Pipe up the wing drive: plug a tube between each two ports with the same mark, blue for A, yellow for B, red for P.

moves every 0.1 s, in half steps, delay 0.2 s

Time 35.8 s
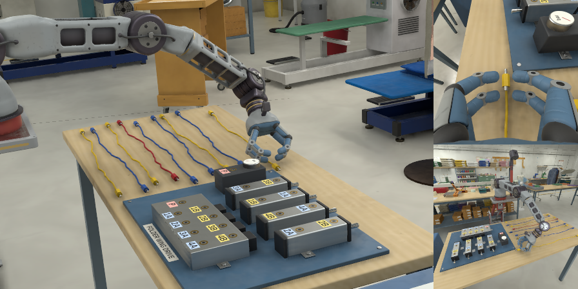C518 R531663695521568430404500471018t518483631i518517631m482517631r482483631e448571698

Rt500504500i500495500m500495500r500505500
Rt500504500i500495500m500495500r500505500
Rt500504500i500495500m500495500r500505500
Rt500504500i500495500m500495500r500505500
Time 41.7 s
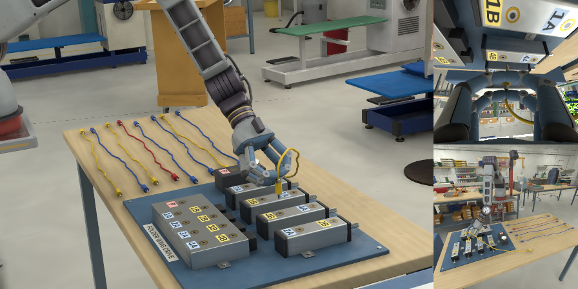C518 R524640592537572441586499552000t518496631i518504631m482507632r482493632e451514634

hold
hold
hold
hold
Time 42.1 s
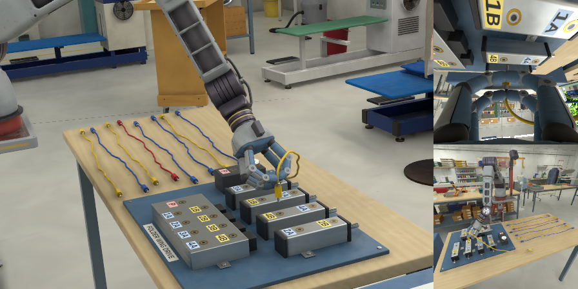C518 R524641592537572441586498551000t518496631i518504631m482507632r482493632e452515634

hold
hold
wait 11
R499508494
R498518487
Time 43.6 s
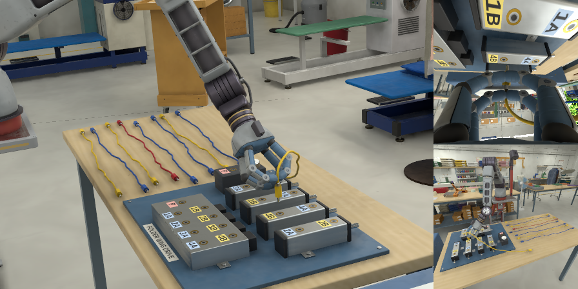C518 R524641592537572441586498551000t518496631i518504631m482507632r482493632e452515634

R499524484
R499522485
R500518488
R502514492
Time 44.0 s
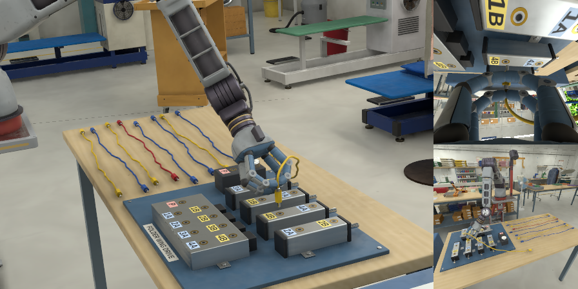C518 R524644589537572441586498551000t518496631i518504631m482507632r482493632e453518632

R500512498
R500510502
hold
hold
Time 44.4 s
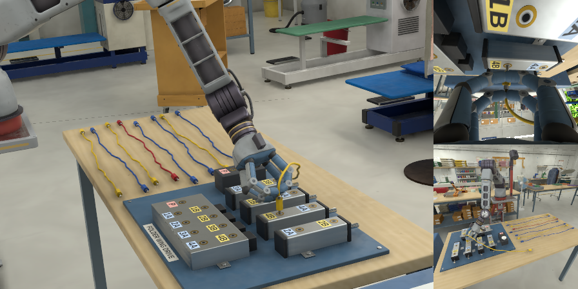C518 R524647588537572441586498551000t518496631i518504631m482507632r482493632e454520631

R500502500
hold
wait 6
R501506504487500503500
R504512509476500507500
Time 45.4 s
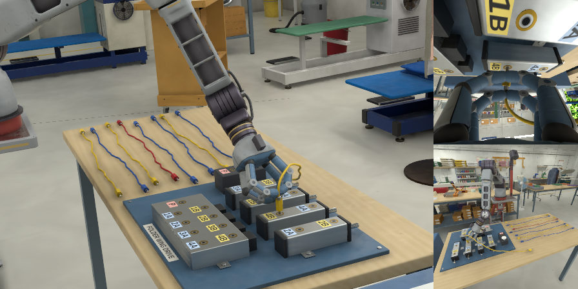C518 R524648588537572441586498551000t518496631i518504631m482507632r482493632e454520632

R504520511480500506500
R499526504
R498530500
R498534500
